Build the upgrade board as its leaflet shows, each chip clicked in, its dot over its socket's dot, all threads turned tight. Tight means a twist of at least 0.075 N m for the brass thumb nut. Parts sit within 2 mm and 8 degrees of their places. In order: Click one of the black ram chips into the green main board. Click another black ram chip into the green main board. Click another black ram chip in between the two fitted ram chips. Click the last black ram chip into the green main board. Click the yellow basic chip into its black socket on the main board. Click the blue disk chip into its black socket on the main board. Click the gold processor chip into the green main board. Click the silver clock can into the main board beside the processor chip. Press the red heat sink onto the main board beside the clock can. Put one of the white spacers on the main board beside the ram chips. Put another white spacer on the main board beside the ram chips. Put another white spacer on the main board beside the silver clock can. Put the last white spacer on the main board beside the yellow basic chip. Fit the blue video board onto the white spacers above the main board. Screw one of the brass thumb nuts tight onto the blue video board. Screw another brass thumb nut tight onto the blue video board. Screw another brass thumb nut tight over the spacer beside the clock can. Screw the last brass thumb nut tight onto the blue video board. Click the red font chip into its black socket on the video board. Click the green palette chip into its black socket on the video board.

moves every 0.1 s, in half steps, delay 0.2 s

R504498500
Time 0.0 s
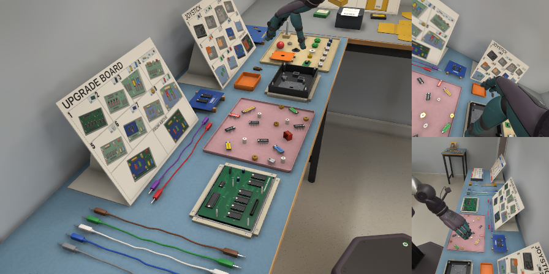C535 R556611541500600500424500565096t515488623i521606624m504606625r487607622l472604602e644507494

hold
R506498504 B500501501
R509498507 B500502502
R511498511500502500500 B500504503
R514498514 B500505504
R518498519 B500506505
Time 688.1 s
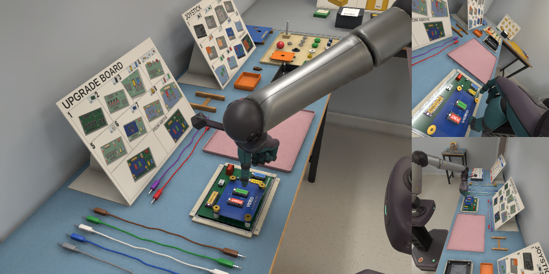C535 R523641428500600499538501593048t516503624i515590625m506543573r490541562l479539558e594555425

R559452478r500500502
R545468483r500500502
R531478488r500500502
hold
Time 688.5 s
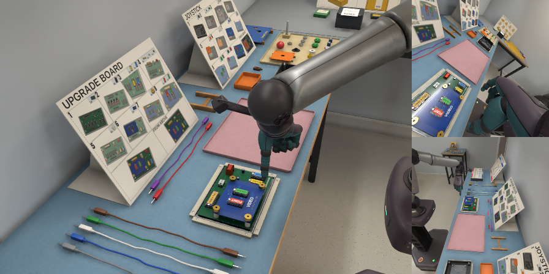C535 R533632424500600499538501593055t515499624i515594625m506544574r490540564l478539559e604551426

hold
hold
hold
hold
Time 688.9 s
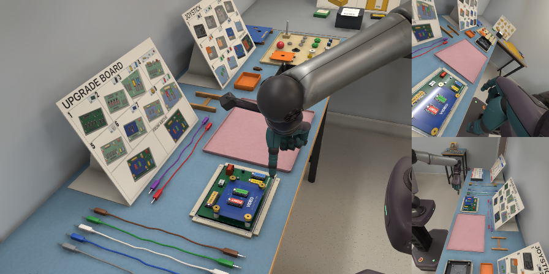C535 R535631423500600499538501593055t515499624i515594625m506544574r490540566l478539559e605551426

hold
hold
hold
hold
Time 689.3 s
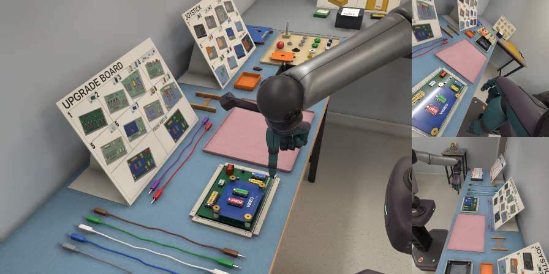C535 R535631423500600499538501592055t515499624i515594625m506544574r490540566l478539559e605551426

hold
hold
hold
hold
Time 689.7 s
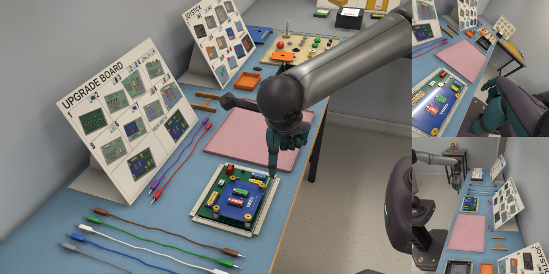C535 R535631423500600499538501592055t515499624i515594625m506544574r490540566l478539559e605551426

done
